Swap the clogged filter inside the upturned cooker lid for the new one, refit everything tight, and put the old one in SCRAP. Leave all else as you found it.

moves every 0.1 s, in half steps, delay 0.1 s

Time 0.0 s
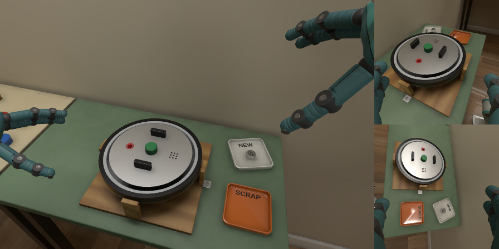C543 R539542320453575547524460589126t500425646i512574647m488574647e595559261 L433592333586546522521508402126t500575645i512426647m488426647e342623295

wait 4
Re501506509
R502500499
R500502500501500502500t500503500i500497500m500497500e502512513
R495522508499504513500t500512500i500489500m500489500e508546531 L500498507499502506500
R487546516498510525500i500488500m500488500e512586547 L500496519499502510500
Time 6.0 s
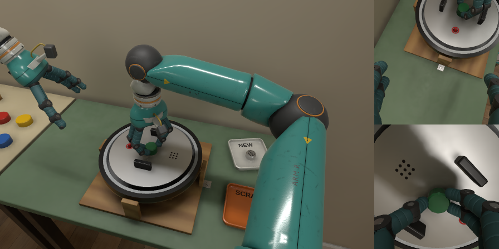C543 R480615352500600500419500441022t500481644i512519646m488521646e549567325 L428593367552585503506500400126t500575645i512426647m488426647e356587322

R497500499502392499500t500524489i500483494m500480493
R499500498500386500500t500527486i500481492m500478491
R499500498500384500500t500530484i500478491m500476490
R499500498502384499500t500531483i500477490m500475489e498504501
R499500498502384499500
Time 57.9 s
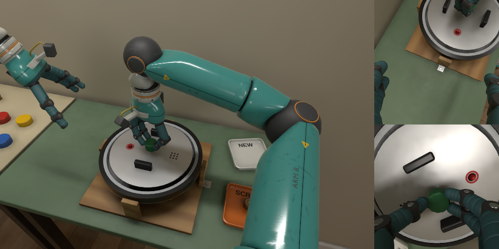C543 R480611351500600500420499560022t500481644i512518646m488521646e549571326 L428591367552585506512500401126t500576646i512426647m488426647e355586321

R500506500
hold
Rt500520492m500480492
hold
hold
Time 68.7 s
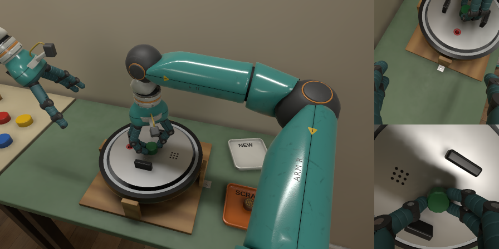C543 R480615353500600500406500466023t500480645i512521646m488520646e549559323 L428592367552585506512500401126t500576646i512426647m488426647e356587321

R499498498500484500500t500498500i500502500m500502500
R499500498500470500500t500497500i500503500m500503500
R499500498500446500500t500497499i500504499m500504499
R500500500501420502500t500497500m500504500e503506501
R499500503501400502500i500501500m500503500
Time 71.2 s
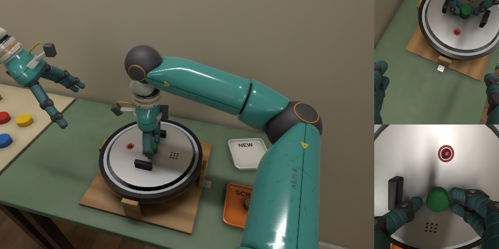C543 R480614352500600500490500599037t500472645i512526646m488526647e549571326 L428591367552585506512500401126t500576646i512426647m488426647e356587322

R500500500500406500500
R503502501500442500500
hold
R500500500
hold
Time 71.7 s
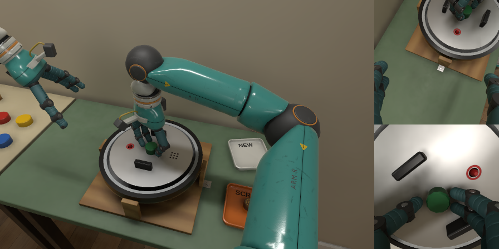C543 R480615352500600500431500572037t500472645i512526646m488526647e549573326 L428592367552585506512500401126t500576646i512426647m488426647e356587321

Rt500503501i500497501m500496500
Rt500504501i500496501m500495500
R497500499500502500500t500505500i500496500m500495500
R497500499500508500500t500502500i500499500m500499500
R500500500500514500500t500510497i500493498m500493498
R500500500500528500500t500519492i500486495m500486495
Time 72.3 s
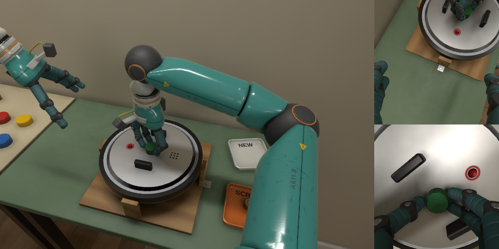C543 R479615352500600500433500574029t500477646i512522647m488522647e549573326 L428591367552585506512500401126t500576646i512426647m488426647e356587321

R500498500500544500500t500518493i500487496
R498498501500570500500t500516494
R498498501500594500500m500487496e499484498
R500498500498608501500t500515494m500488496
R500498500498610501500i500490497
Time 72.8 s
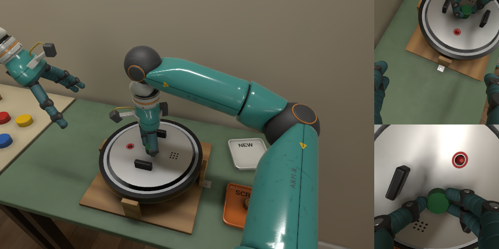C543 R479615352500600500479500598023t500480645i512519646m488520646e549571326 L428591367552585506512500401126t500576646i512426647m488426647e356587321

R500498500498612501500t500514495i500490497m500489497
R500498500499614498500
R500498500499612498500t500513495i500491497
R500498500500612500500t500514495i500490497e499484498
R500498500498612501500t500515494i500489496m500488496
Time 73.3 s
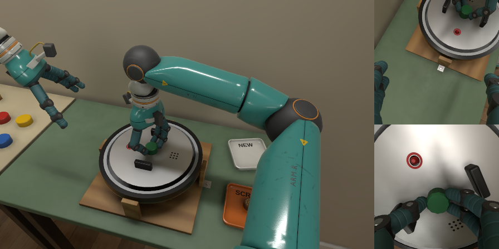C543 R479615352500600500572500569023t500480645i512519646m488520646e549569326 L428592367552585506512500401126t500576646i512426647m488426647e356587321

R502498499498612501500t500514495i500490497m500489496
R502498499500612500500m500488496
R502498499500614500500t500516494i500489496m500487496
R502498499498612501500t500517493i500488496
R500498500498612501500i500489496e502486499
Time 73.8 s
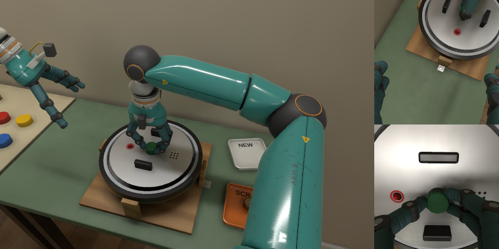C543 R479615352500600500596500473023t500479645i512519646m488519646e549567325 L428591367552585506512500401126t500576646i512426647m488426647e356587321

R500498500498612501500m500488496
R502498499500614500500t500513495i500492497m500490497
R502498499497614499500t500510497i500494499m500493498e499482496
R500498500497612499500t500511496i500494498m500492497
R502498499500612500500t500510497m500493498
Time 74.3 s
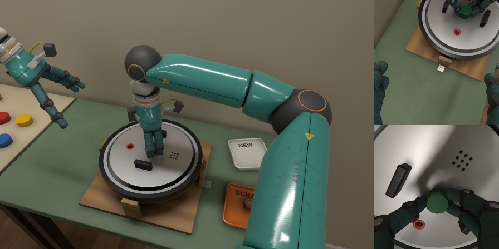C543 R480615353500600500525500403023t500479645i512519646m488520646e549563324 L428592367552585506512500401126t500576646i512426647m488426647e356587321

R502498499500612500500i500494498
R500500500498614501500
R500500500498612501500
R500498500500606500500
R500498500500594500500
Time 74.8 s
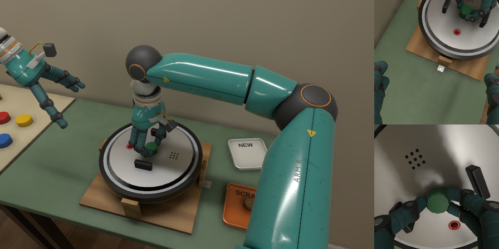C543 R480615352500600500430500428023t500479645i512519646m488520646e550560323 L428591367552585506512500401126t500576646i512426647m488426647e356587321

R500500500498558501500t500509497i500495498m500493498
R500500500498522501500t500510496i500494498m500492497
R500498500500504500500t500508497i500495498m500493498
Rt500509497i500494498e497494499
Rt500510497m500492498
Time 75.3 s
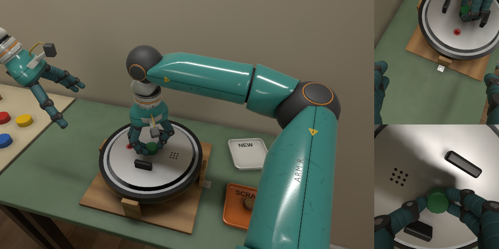C543 R480615352500600500406500466023t500479645i512519646m488520646e550559323 L428591367552585506512500401126t500576646i512426647m488426647e356587321

Rt500511496i500493498m500491497
Rt500508497i500495498m500493498
Rt500503499i500498499m500498499
R500500500500496500500t500499500i500501500m500501500
R500500500500484500500t500498500i500502500m500502500
R500500500500470500500t500497500i500503500m500503500
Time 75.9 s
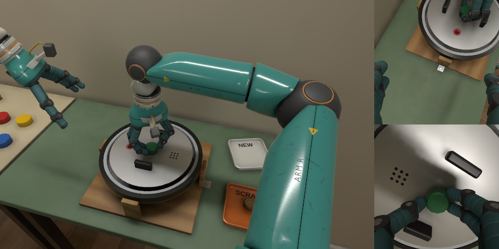C543 R480615352500600500407500464026t500478645i512521646m488521646e550559323 L428591367552585506512500401126t500576646i512426647m488426647e356587321

R498500501500446500500t500496500i500504500m500504500
R498500501502420499500
R499500498502400499500i500503500m500503500
R499500498500390500500t500499500e501508502
R498500501500384500500t500499500
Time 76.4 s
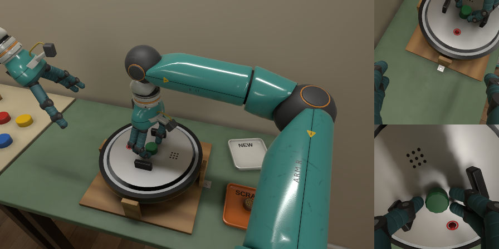C543 R480615352500600500450500413035t500474645i512525646m488526647e550561324 L428591367552585506512500401126t500576646i512426647m488426647e356587321

R498500501502384499500
R497500499502382499500t500499500
R499500498502382499500i500501500
R499500498500382500500e501510502
R500502500500384500500
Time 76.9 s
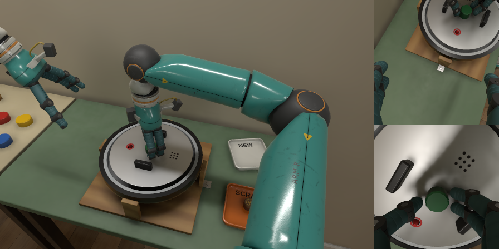C543 R479615352500600500552500415037t500472645i512526646m488526647e549564325 L428591367552585506512500401126t500576646i512426647m488426647e356587321

R500500500501384502500
R499500498503382501500
R499500498502382499500e497504502
R499500498502382499500
R500500500500384500500
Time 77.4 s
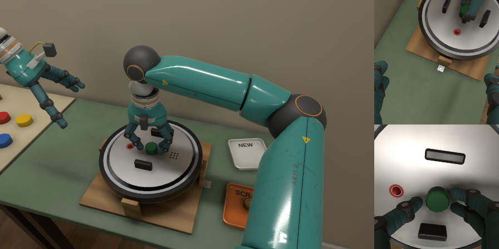C543 R479615352500600500600500506037t500472645i512526646m488526647e549567325 L428591367552585506512500401126t500576646i512426647m488426647e356587321

R502502499500384500500
R502500499502382499500
R501500497502382499500
R499498498500382500500
R500500500500382500500e498502501
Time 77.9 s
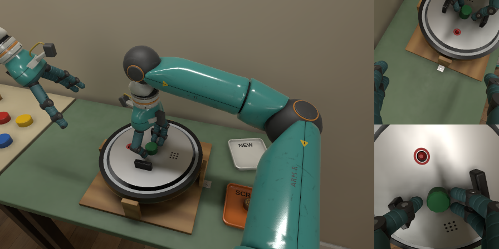C543 R479615351500600500542500591037t500472645i512527646m488526647e549570326 L428591367552585506512500401126t500576646i512426647m488426647e356587321

R501500502500384500500
R503500501500386500500
R500500500501392502500
R500500500503406501500
R500500500502444499500
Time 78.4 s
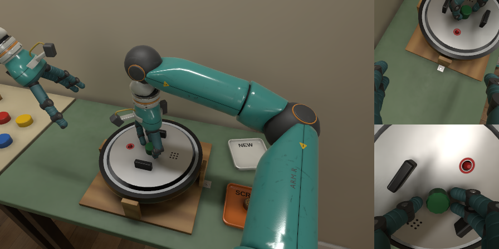C543 R479615352500600500444500583037t500472645i512527646m488526647e549572326 L428591367552585506512500401126t500576646i512426647m488426647e356587321

R500500500500480500500
hold
R500500500500500500500
Rt500504500i500497500m500496500
R503500501t500510500i500490500m500490500
R503502501500502500500t500508498i500495499m500494499
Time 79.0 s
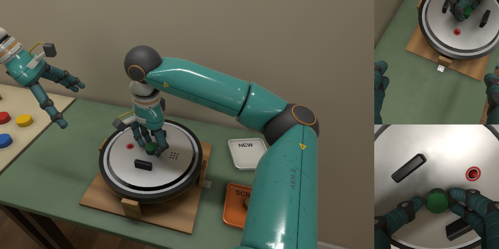C543 R479615352500600500431500572034t500474645i512525646m488525647e549573326 L428591367552585506512500401126t500576646i512426647m488426647e356587321

R503502501500508500500t500502500i500499500m500498500
R500502500500514500500t500506498i500496499m500494498
R500500500500528500500t500519493i500485496m500484495
R500500500500546500500t500530485i500476491m500475490
R500500500498574501500t500532483i500475490m500474489
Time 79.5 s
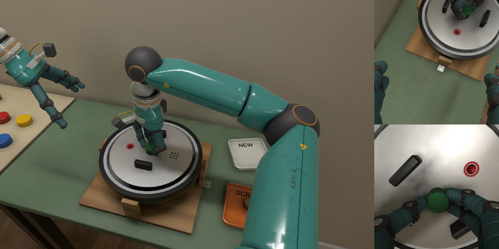C543 R480615352500600500443500582022t500480645i512520646m488520646e549573326 L428591367552585506512500401126t500576646i512426647m488426647e356587321

R500498500498596501500t500530485i500478491m500475490e499484498
R501498502500608500500t500530484i500477490m500475489
R501498502500612500500t500531484i500476490m500473489
R501498502498616501500
R501498502498616501500
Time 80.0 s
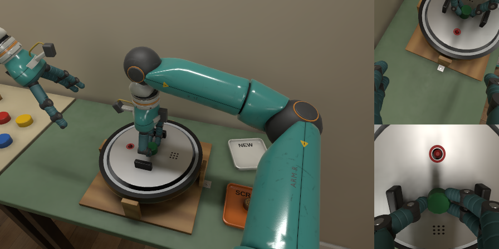C543 R479615352500600500531500595021t500481644i512519646m488520646e549570326 L428591367552585506512500401126t500576646i512426647m488426647e356587321

R503498501498616501500
R503498501497616499500
R503498501497616499500e501482497
R503498501500616500500
R503498498500614500500
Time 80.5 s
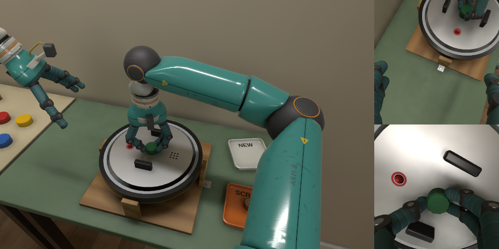C543 R479615352500600500598500519021t500481645i512518646m488519646e549568326 L428592367552585506512500401126t500576646i512426647m488426647e356587321

R502498499500614500500
R502498499498614501500
R502498499498614501500
R502498499498616501500e504486495
R502498499499616498500
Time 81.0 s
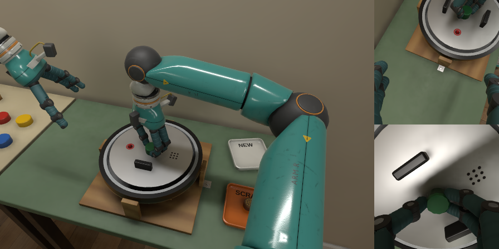C543 R479615353500600500565500424021t500481645i512518646m488519646e549566325 L428591367552585506512500401126t500576646i512426647m488426647e356587321

R502498499499616498500
R502498499500614500500
R502498499498614501500t500529485i500480491m500477490e506486494
R501498497498614501500t500528486i500480492m500477491
R501498497500606500500t500527486i500481492m500478491
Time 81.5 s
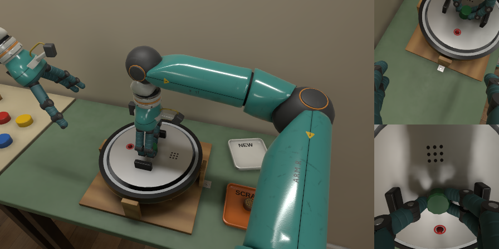C543 R480615352500600500466499406021t500481645i512518646m488519646e550562324 L428592367552585506511500401126t500576646i512426647m488426647e356587321

R500498500500594500500t500523490i500485494m500482493
R500498500500580500500t500526488i500482493m500479492
R500498500500566500500t500529485i500480491m500476490
R499498498498552501500t500532483i500478490m500473488e496486498
R500498500498540501500
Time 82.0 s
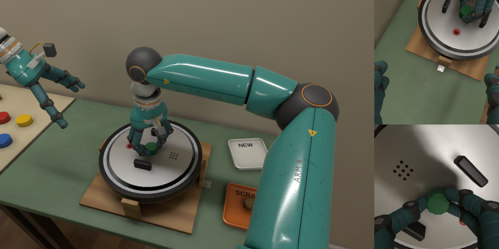C543 R480616352500600500412500453021t500481645i512517645m488520646e550560323 L428591367552585506512500401126t500576646i512426647m488426647e356587321

R500496500500524500500i500480491
Rm500472488
hold
hold
R499496503501498497500t500517493i500490496m500485495
R501496504501496497500t500501500i500499500m500499500
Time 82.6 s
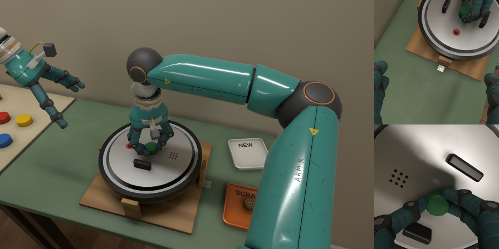C543 R480616352499600500406499465020t500481645i512515645m488521646e550559323 L428591367552585506512500401126t500576646i512426647m488426647e356587321

R502494503499494498500t500499500i500501500m500501500
R501490502500496500500t500498500i500502500m500502500
R499474503t500497499i500503499m500503499
R503454501502498499500t500492500i500508500m500507500
R518438491507496503500t500483500i500520500m500515500
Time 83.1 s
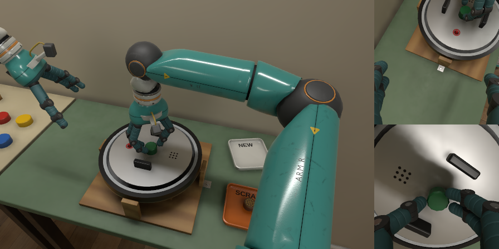C543 R480612352499600500407500462028t500477645i512520645m488524646e550558323 L428591367552585506512500401126t500576646i512426647m488426647e356587321

R535432480514492510500t500477500i500525501m500522500
R550442470519490514500t500480500i500521501m500518500
R559456466523488516500
R563464464524486515500i500506500
R564466463526486514500
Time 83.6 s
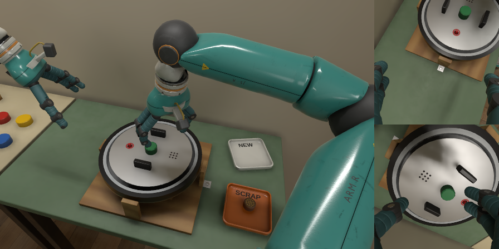C543 R491597346488598516411496454077t500452645i512546647m488547646e565553312 L428591367552585506512500401126t500576646i512426647m488426647e356587321

R564466463526488514500
R563466464526488514500
R561466465526488514500
R559468466526488514500
R547474474521492510500
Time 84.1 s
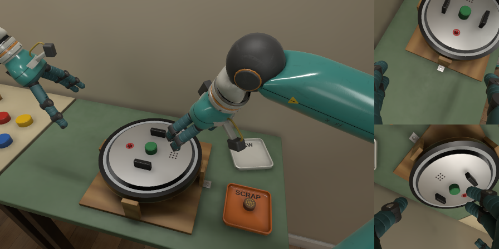C543 R508587337472589537418497443079t500451645i512548647m488547646e587554285 L428591367552585506512500401126t500576646i512426647m488426647e356587321

R533482481514494507500
R516490492
hold
hold
hold
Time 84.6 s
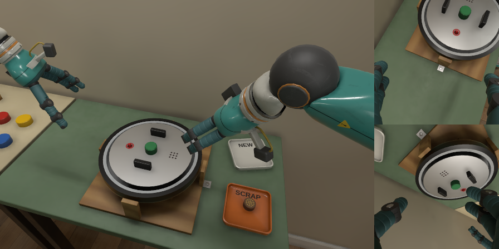C543 R514584334466584543420499440080t500451645i512548647m488547646e593555267 L428591367552585506512500401126t500576646i512426647m488426647e356587321

hold
hold
hold
hold
hold
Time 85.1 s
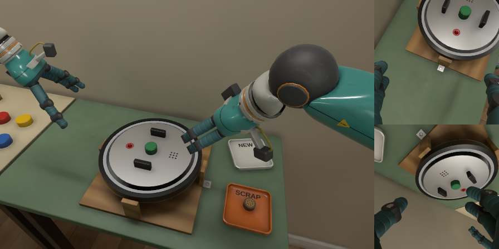C543 R514584334466584543420499440080t500451645i512548647m488547646e593555268 L428591367552585506512500401126t500576646i512426647m488426647e356587321

hold
hold
hold
hold
hold
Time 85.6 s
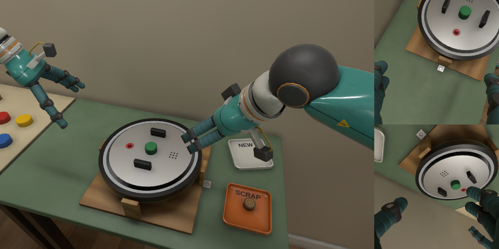C543 R514584334466584543420499440080t500451645i512548647m488547646e593555268 L428591367552585506512500401126t500576646i512426647m488426647e356587321

done
